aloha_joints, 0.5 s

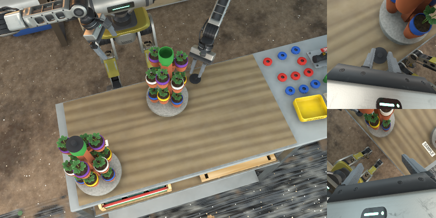R joints 133 48 -90 127 -55 79 22, 296 -90 321, 17 30 -94, 86 -51 0, 109. L joints 60 91 -79 130 -98 39 -8, 375 270 65, 41 -41 -81, -71 -70 0, 34. Torso joints 365. Base. Camera 1114 -66 1325, -43 10 -90, 27 96 -3
[1.043, 1.587, -1.384, 2.260, -1.710, 0.682, -0.133, 0.31, 2.324, 0.840, -1.566, 2.213, -0.954, 1.384, 0.392, 0.99, 0.365, 0.000, 0.000, 0.000]

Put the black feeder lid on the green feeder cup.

[1.041, 1.591, -1.384, 2.252, -1.696, 0.679, -0.151, 0.64, 2.323, 0.840, -1.566, 2.212, -0.954, 1.384, 0.392, 0.99, 0.365, 0.000, 0.000, 0.000]
